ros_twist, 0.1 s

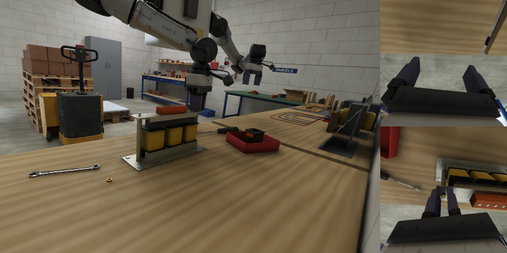R 472 -189 145, 0 0 -100, 45 -89 0, 17. L 249 373 228, 0 0 -100, 0 -100 0, 94. Base. Camera 962 -583 252, -77 58 -27, 58 81 10

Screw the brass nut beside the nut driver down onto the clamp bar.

right_twist: {linear: {x: 0.000, y: 0.000, z: 0.000}, angular: {x: 0.00, y: 0.00, z: 0.00}}
right_gripper: {position: 0.000}
left_twist: {linear: {x: 0.000, y: 0.000, z: 0.000}, angular: {x: 0.00, y: 0.00, z: 0.00}}
left_gripper: {position: 0.094}
cmd_vel: {linear: {x: 0.000, y: 0.000}, angular: {z: 0.00}}
